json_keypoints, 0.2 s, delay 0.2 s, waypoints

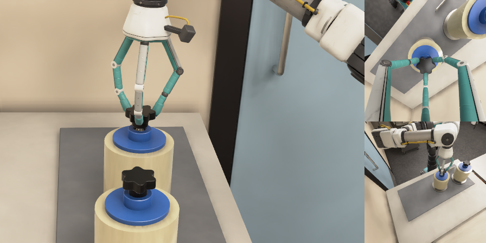R 499 -202 1063, 2 0 -100, 96 29 2, 43, tips 0 -26 198, 25 15 199, -25 16 199. Base. Camera 604 780 1524, -16 -89 -43, -99 15 7
{"arm": {"points": [496.4, -202.1, 1183.0, 468.8, -211.7, 1062.4, 529.3, -193.1, 1063.7], "thumb": [0.0, -25.7, 198.0], "index": [24.8, 14.8, 198.7], "middle": [-25.0, 16.0, 199.0]}, "base": [0.0, 0.0, 0.000]}

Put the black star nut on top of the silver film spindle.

{"arm": {"points": [498.1, -198.2, 1181.7, 480.8, -184.2, 1061.3, 517.2, -216.5, 1062.1], "thumb": [0.0, -2.6, 191.1], "index": [-9.5, -5.4, 184.9], "middle": [8.9, -5.0, 185.2]}, "base": [-0.1, 0.2, 0.000]}
